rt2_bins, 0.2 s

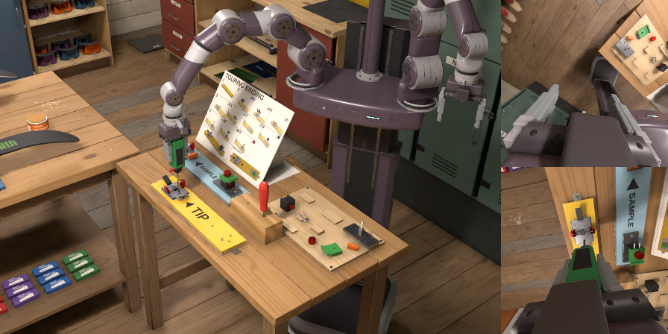R 383 -524 174, 0 0 -100, -87 50 0, 46. L 251 330 429, -1 1 -100, 0 -100 -1, 94. Base. Camera 2002 431 1346, -77 -33 -55, -39 92 0

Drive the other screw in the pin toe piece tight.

0 129 144 134 128 128 128 157 128 127 128 129 128 128 0 128 128 128
